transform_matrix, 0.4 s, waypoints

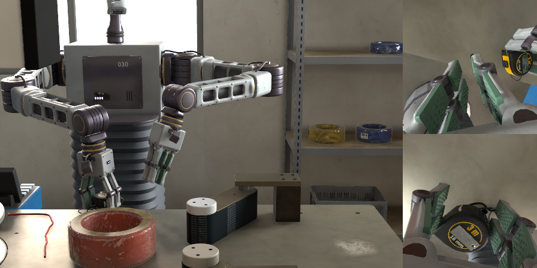R 675 52 47, -4 7 -100, -42 -91 -5, 68. L 605 190 101, 21 -31 -93, 57 -73 37, 18. Camera 2207 357 576, -98 -2 -22, -2 100 -1
right matrix: 0.909 -0.416 -0.042 0.675 -0.412 -0.908 0.074 0.052 -0.069 -0.051 -0.996 0.047; gripper: 0.068
left matrix: 0.795 0.568 0.213 0.605 0.606 -0.733 -0.308 0.190 -0.018 0.374 -0.927 0.101; gripper: 0.018

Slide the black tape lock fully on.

right matrix: 0.934 -0.356 -0.011 0.677 -0.355 -0.933 0.059 0.053 -0.031 -0.051 -0.998 0.021; gripper: 0.058
left matrix: 0.785 0.600 0.152 0.597 0.619 -0.757 -0.209 0.192 -0.010 0.258 -0.966 0.095
